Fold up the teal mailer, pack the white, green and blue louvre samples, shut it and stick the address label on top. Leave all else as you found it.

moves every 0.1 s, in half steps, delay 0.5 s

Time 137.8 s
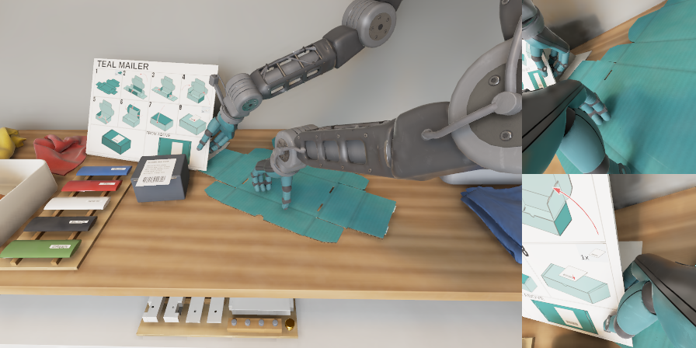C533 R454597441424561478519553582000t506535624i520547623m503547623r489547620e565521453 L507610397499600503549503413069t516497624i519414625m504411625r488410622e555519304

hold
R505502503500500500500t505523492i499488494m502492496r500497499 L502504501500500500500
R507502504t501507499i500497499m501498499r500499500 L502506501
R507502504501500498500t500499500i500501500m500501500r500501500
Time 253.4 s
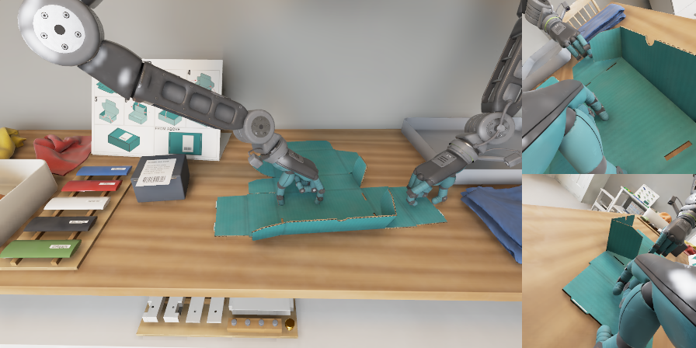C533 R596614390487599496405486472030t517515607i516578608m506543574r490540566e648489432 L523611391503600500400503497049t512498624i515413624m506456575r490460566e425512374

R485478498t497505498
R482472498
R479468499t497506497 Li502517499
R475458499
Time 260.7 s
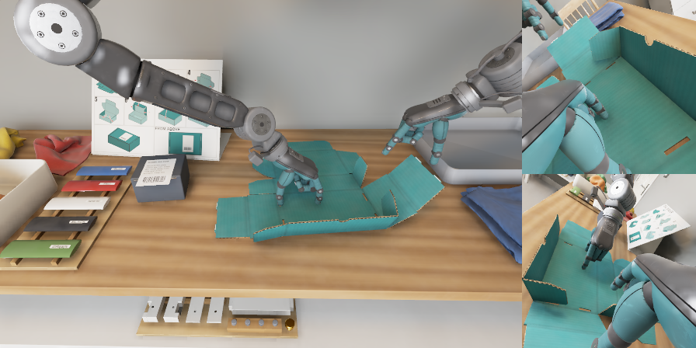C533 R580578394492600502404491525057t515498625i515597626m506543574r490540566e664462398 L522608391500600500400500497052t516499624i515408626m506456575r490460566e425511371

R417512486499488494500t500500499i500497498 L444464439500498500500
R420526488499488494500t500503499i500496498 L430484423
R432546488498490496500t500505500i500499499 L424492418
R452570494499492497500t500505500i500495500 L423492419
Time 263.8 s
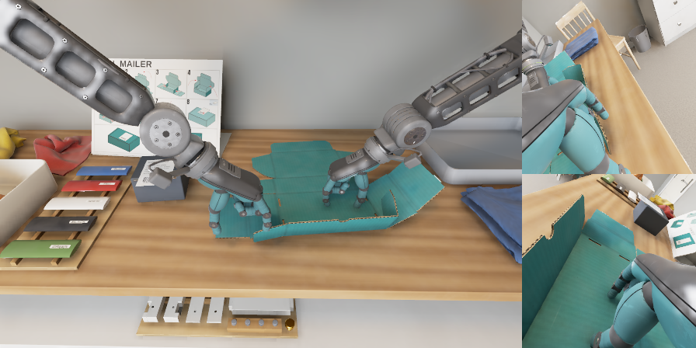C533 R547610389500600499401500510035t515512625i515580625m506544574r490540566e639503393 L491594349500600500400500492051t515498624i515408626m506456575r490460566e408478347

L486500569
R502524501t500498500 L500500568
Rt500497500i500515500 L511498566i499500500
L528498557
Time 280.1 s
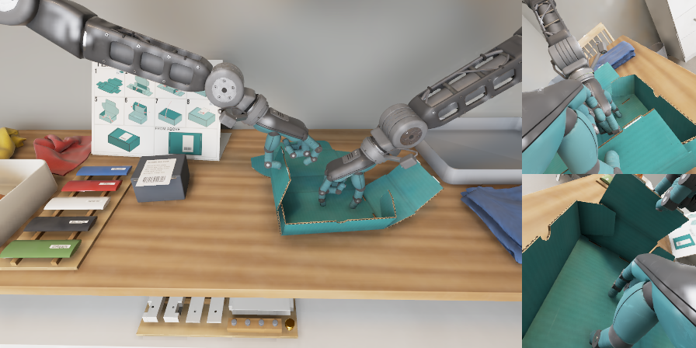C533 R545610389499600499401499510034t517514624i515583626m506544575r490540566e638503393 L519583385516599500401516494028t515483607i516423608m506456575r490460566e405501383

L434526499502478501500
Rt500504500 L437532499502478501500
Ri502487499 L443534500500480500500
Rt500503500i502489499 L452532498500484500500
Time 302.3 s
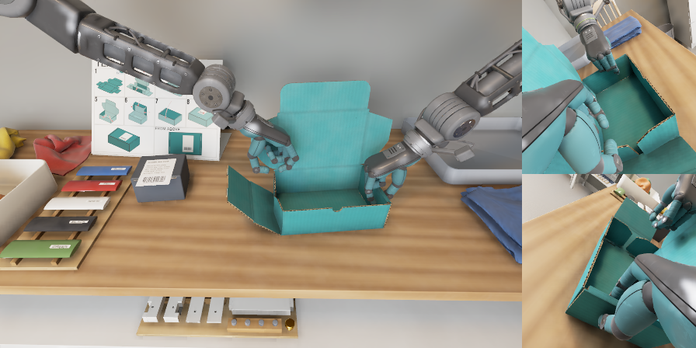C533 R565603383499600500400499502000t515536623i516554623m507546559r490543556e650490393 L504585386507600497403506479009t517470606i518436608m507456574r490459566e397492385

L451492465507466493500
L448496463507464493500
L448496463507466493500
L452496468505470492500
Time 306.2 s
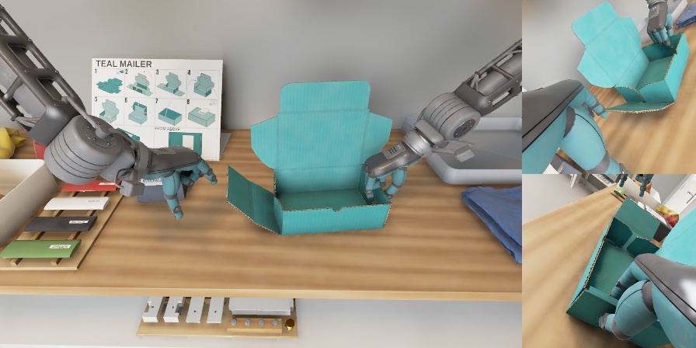C533 R565603382499600500400499502000t514536623i517554623m507546560r490543556e650490393 L467587364516596521442526423054t515500625i515406626m506456574r490460565e395479366

L550488503513486494500t500502500m500500501r500500501
L552486504514484492500t500491500i500509500m500500499r500500499
L552486504514484492500t501478499i502521499m500500497r500500497
L552488507511486493500t501477498i502522498r500500497
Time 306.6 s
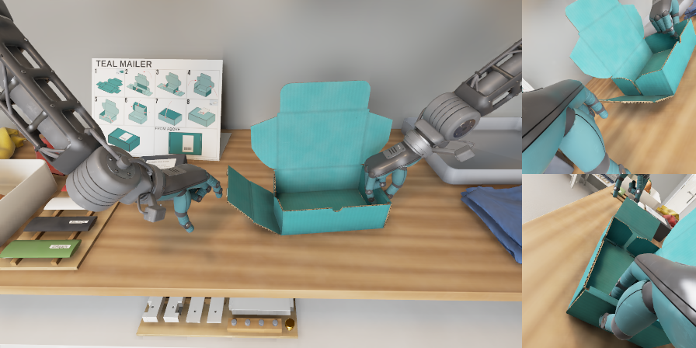C533 R565603382499600499400499502000t514536623i517554623m507546560r490543556e650490393 L472595365517595525448530420045t515494625i515411626m506456573r490459565e403487362

L552492507510486495500t500501500i500498500m500501500r500500499
L554498508512484496500t499509500i498490500m500500503r500500503
L555504510514482497500i498487500
L553506514517478496500i499493500
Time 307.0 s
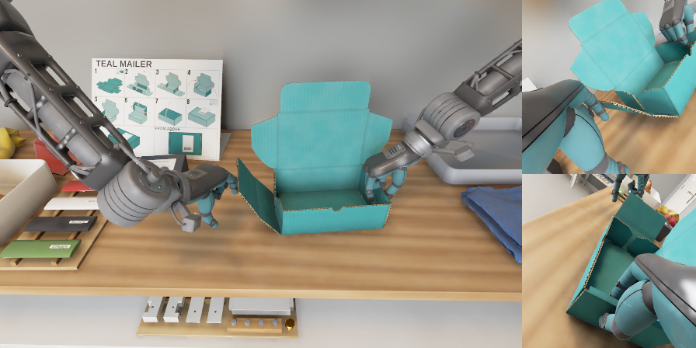C533 R565603382499600499400499502000t514536623i517554623m507546560r490543556e650490393 L483592366518591537459541419039t515490625i515416626m506456573r490459565e411492357

L549508516522474495500
L542510516522476495500i500498500
L534510514519490495500i500501500
L522510509514506497500
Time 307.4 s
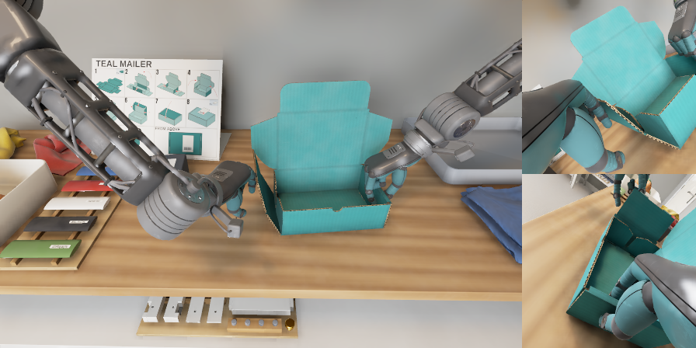C533 R565603382499600499400499502000t514536623i517554623m507546560r490543556e650490393 L495591368517587546470550419030t515484625i515421625m506457573r490460565e422498352

L514506504511524497500i501502500
L508504503503534499500i501502500
L505504503492536505500
L508504503484534507500i502503500
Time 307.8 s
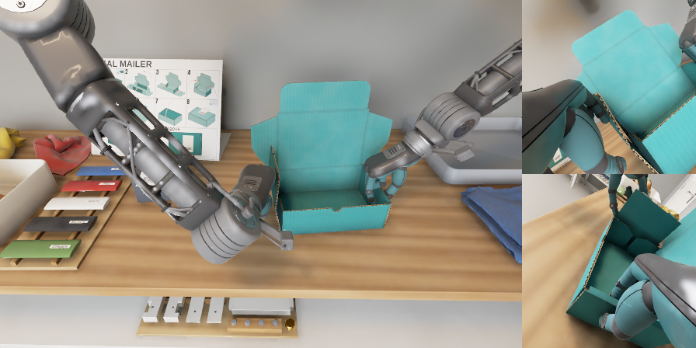C533 R565603382499600499400499502000t514537623i517554623m507546560r490543556e650490393 L505592372512578561485562423034t515486624i514417625m506456574r490459566e439506350

L511504502480532509500i502504500
L508506503475530513500
L507508504473522516500i502504500
L506508506470514519500i503504500
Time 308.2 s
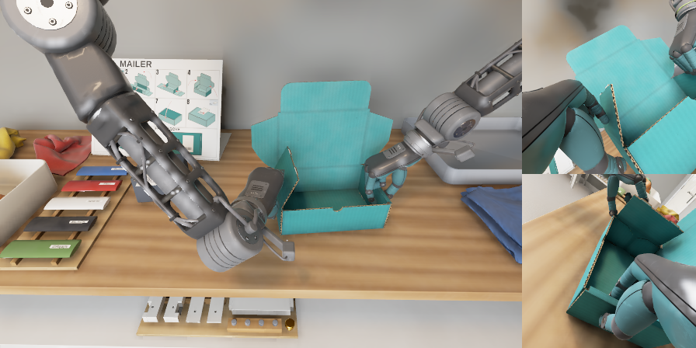C533 R565603382499600500400499502000t514536623i517554623m507546560r490543556e650490393 L508593373523575562473567430034t515486624i514418625m506456574r490459566e434507355

L508508505468508520500i502505500
L506508506467502522500i502504500
L503508507468496520500e503478469
L500510507468490520500
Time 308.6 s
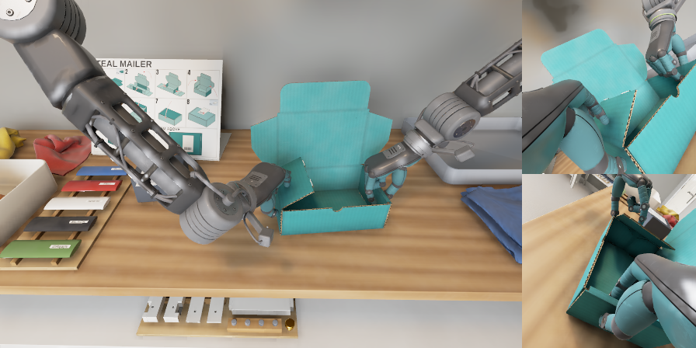C533 R565603382499600500400499502000t514536623i517554623m507546560r490543556e650490393 L510595374529585545453553429033t515486624i514419625m506456574r490459566e422503358

L497514508468488520500
L497516508470492521500t500499500i499502500
L495516508476504520500t501493500i499507500m500500499r500500499
L494514506481518519500t501485498i500514498m500500497r500500497
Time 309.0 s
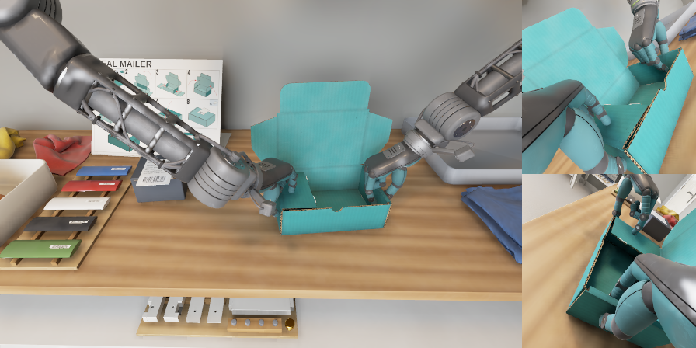C533 R565603382499600500400499502000t514536623i517554623m507546560r490543556e650490393 L511596374517596523445529422032t515486624i516422625m506456574r490459566e420498354

L494510506486528515500t502473494i502526494
L496506502490534513500i502524494m500500497r500500497
L498504503491536511500t503479494i502521494m500500497r500500497
L499504506490536513500t503483496i501515496m500500497
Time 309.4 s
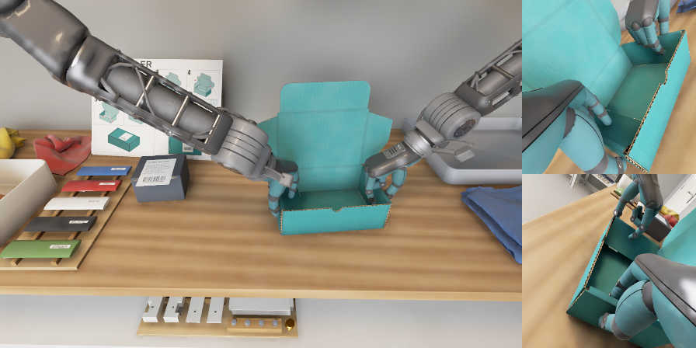C533 R565603382499600500400499502000t514536623i517554623m507546560r490543556e650490393 L511599375502600503447504415031t515485624i516422625m506456574r490459566e424496349

L497504505490536513500t503489498i500507499m500500497r500500497
L497506505492538514500t502493499i500502500m500500497
L497506505492538514500t501497500i499499501m500500497r500499497
L496508507493536512500t500498500m500500499r500500499e495528553
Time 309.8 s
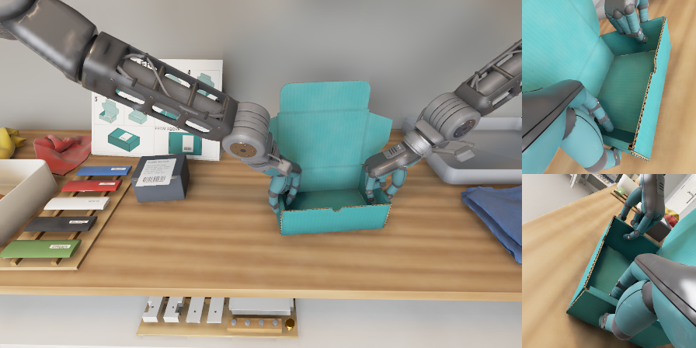C533 R565603382499600500400499502000t514536623i517554623m507546560r490543556e650490393 L511600376492600495431491429011t514472623i517436623m506456571r490459563e422499353

L497506505491534511500t499500500i499500500m500500501r500500501
L495506504491530511500t499497500i499500500m500500508r500501507
L494504501495520508500t500489498i501508498m500500505r500500505
L494504501497512508500t501486496i502511497m500500501r500499501
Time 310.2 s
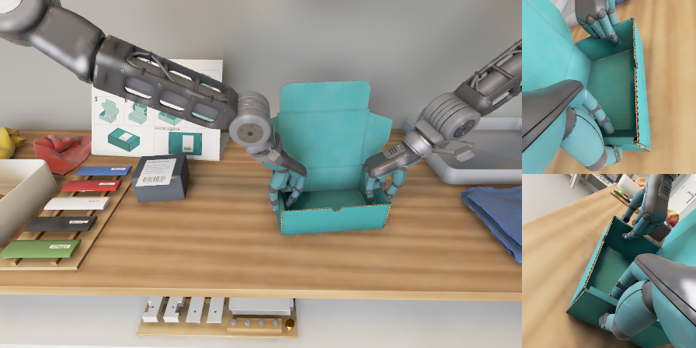C533 R565603382499600500400499502000t514536623i517554623m507546560r490543556e650490393 L511600376482598492415480451009t516471623i517438623m507456567r490459559e420503362

L494504501499508506500t501488497m500500497
L493506500499506506500t501487496i502514496r500500497
L493506500499504506500t500485496i502514496m500500498r500500498
L491506499499504506500t500484495i502515495
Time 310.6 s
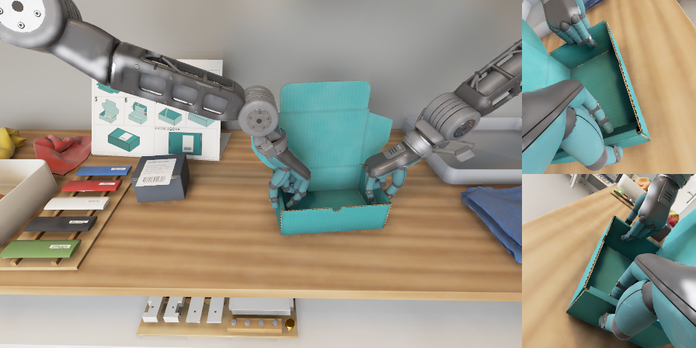C533 R565603382499600500400499502000t514536623i517554623m507546560r490543556e650490393 L511601377474596492408472473009t515471624i516437624m507457570r490460563e420507370

L489506498499504506500t500483495i502516495
L489506498499504509500t500482494i502517494m500500499r500500499
Lt500481493i503518493
L488508500500502504500
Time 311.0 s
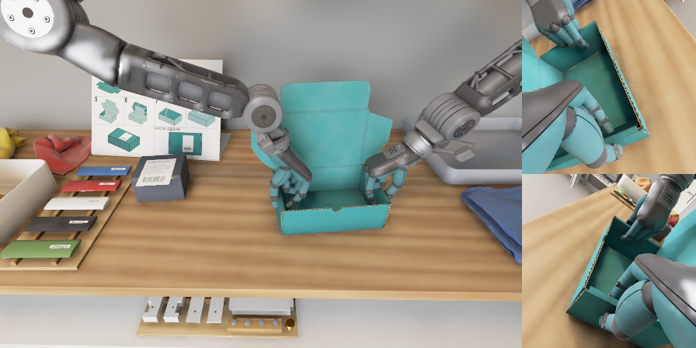C533 R565603382499600500400499502000t514536623i517554623m507546560r490543556e650490393 L511601377470595493407469478007t516469624i516437624m507456569r490459561e421509371

L486506500501502498500t501479492i504520492m500499499r500499499
L484504499503500492500t501478492i504521492m500499498
L485502498503500488500t500477491i504522491
L488502497503500488500i503523490r500500499
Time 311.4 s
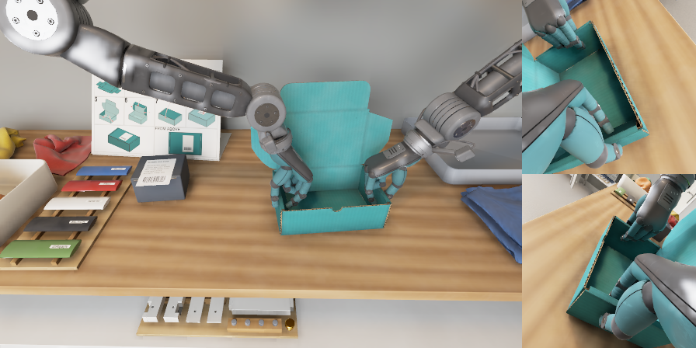C533 R565603382499600500400499502000t514537623i517554623m507546560r490543556e650490393 L511601377468594493408467481007t516469624i515437624m507456568r490459560e421509372

L488502497502500485500t499477491i502524490
L489500495502500485500i501525489m500500499r500500499
L489500495502500485500t499476490i499526488
L490500496503500488500t500475489i501528487r500500499
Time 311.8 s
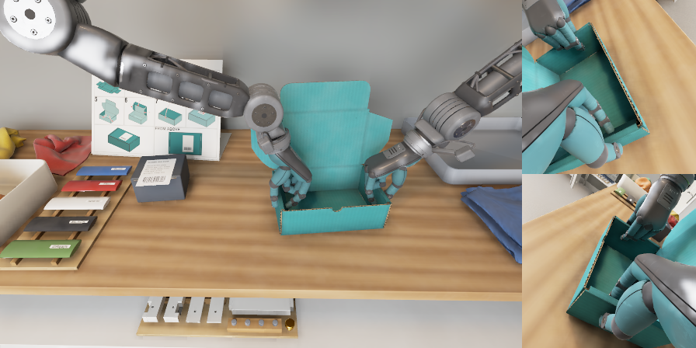C533 R565603382499600500400499502000t514536623i517554623m507546560r490543556e650490393 L510601378473596495406472481006t518467623i517438624m507455566r490458559e418507372

Lt504473489i506529487
Lt503473488i504531485m500500499r500499499
hold
Lt504471487i506532484r500499499
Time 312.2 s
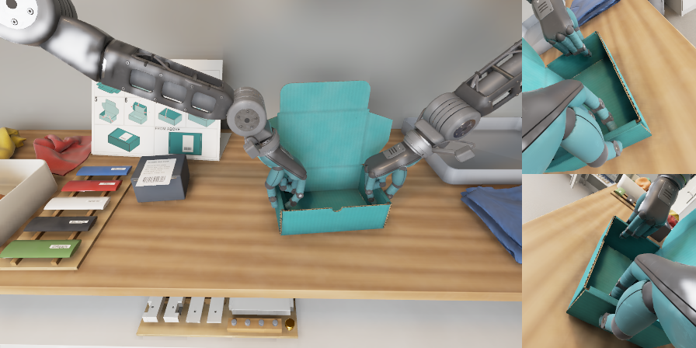C533 R565603382499600500400499502000t514537623i517554623m507546560r490543556e650490393 L510600377485599497403484481004t515466623i516438624m507455565r490458558e414504372

L492502502501500498500
L492500502503500492500
L490500501504500490500
L493500500501498494500
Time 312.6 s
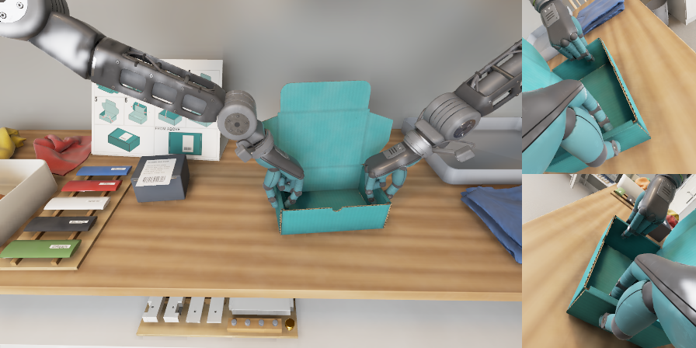C533 R565603382499600500400499502000t514537623i517554623m507546560r490543556e650490393 L510600377489599497402489481003t515465623i516439624m507455564r490457557e413503372

L494500501501498498500t504473487i506533483m500500499
hold
hold
R504522500
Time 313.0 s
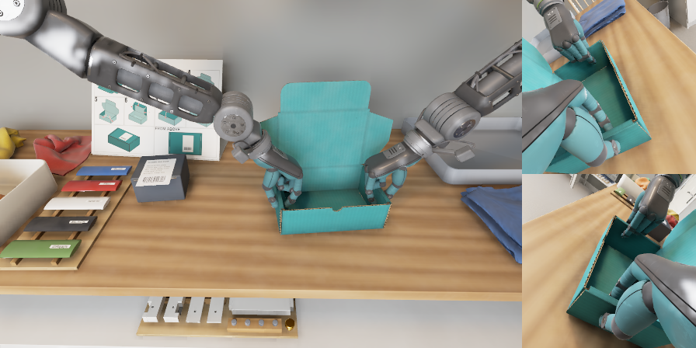C533 R565603382499600500400499502000t514537623i517554623m507546560r490543556e650490393 L510600377494600499402494481002t516464623i516438625m507455564r490457556e411502372

hold
L494500501502500497500
L492500502503500492500
L492500502502500489500
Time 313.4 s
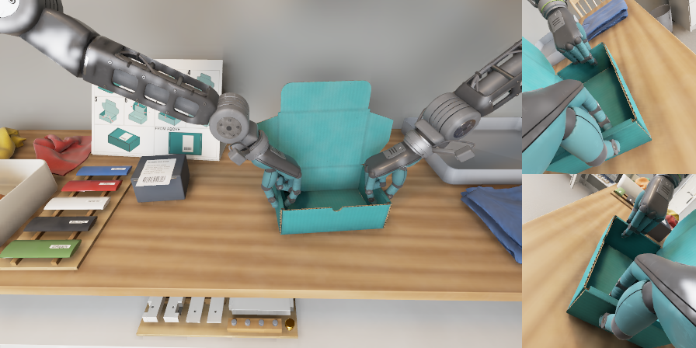C533 R565603382499600500400499502000t514537623i517554623m507546560r490543556e650490393 L510600377495600499402495481002t515464623i516438625m507455563r490457556e411502372

L492500502503498488500
L493500500504498486500
L493498500504500486500t503473488i506530484
L494498501503500488500t503474489i506528485
L494498501503500488500t503476489i506528485
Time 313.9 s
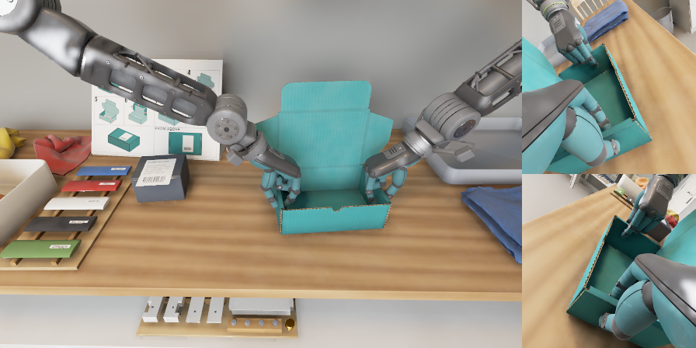C533 R565603382499600500400499502000t514537623i517554623m507546560r490543556e650490393 L509600377499600500402499481000t516463623i516440624m507455563r490457556e410501372

L494500501503500488500t503475488i506530483
L494500501503500488500t503476489i506529484
L496500500502500489500t503474488i506531483
L496498500t502478490i505528485
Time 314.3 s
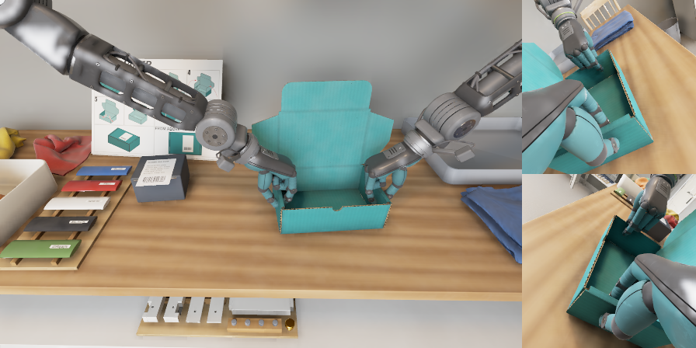C533 R565603382499600500400499502000t514537623i517554623m507546560r490543556e650490393 L509600377509600502402509481000t516461622i516443624m507455563r490457556e409498369

Lt503477490i506529484
Lt502485494i504523489m500499499r500500499
Lt500493498i502515493
L497500501t501491497i503517492
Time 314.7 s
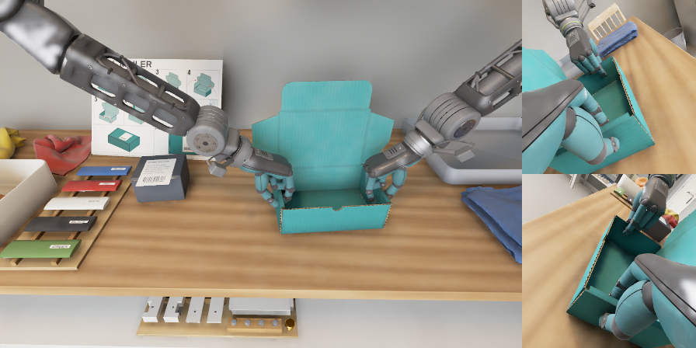C533 R565603382499600500400499503000t514537623i517554623m507546560r490543556e650490393 L509599377518598503403518481000t516460622i516443624m507455563r490457556e409497366

Lt502486495i504520491
Rt504528488i504478489 L497506501499500506500t502485494i504521490m500500501
Rt504525490i503481491 L500512500498500515500i504522490
Rt504523491i503483492 L503516499496500518500t500490497i501518492
Rt504520492i502485493m500500502 L503518499497500517500t500492498i501515494
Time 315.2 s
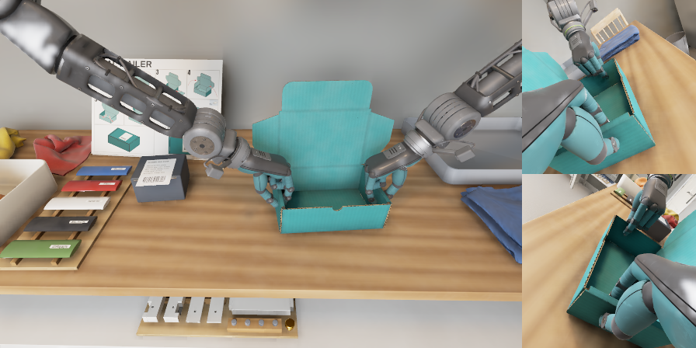C533 R565603382499600500400499503000t514537623i517554623m507546560r490543556e650490393 L509599377519598503404519481000t516461623i516442624m507455562r490457555e409497366

R506520499t501509497i500493497 L502524501498500515500t502490497i503516494
R506518499t500499500i499500500m500500501 L500524500498500511500t502485495i503516494
R506514499t500498500i499502500 L497524501499500509500t503482493i503516493
R507512500t500496500i500504500m500500501 L497526501499500509500t502481493i502513495
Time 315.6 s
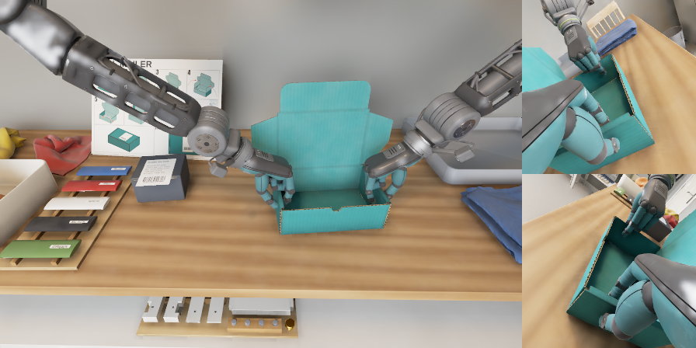C533 R565603382499600500400499502000t514536623i518554623m507546560r490543556e650490393 L509601377511599502402511481000t516461623i516443624m507455562r490457555e409499369

R507508500t500493500i499509501m500499502r500499503 L497526501499500509500
R507504500t501493500i498510501m500498508r500498506
R507502500t501495501m500498515r500497507
R507500500t501499501i499503501r500498506
